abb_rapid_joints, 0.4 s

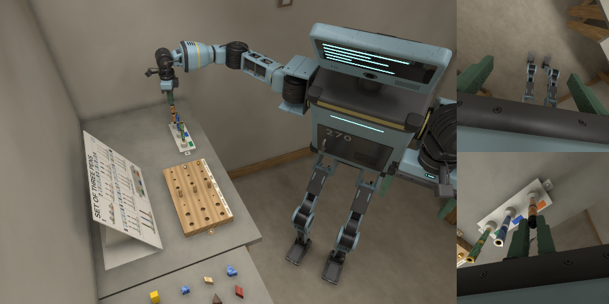R joints 114 113 -84 71 -90 94 -164, 171 -795 165, 0 0 -100, -85 -53 0, 12. L joints 142 34 -79 86 -68 116 -120, 483 194 412, 0 0 -100, 0 -100 0, 110. Torso joints 412. Base. Camera 1069 91 988, -61 -40 -68, -53 85 -2
T_ROB_R: MoveAbsJ [113.9,112.8,-83.9,71.4,-90.4,94.0,-163.6], vmax, fine, tool0;
T_ROB_R: g_MoveTo 12.4;
T_ROB_L: MoveAbsJ [142.3,34.1,-79.2,86.4,-67.8,115.5,-120.4], vmax, fine, tool0;
T_ROB_L: g_MoveTo 110.0;
Set_torso [411.6];
Set_base [0.0,0.0,0.0];

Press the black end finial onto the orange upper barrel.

T_ROB_R: MoveAbsJ [113.7,112.8,-83.7,71.5,-90.3,94.0,-163.5], vmax, fine, tool0;
T_ROB_R: g_MoveTo 26.4;
Set_base [0.0,-0.2,0.0];
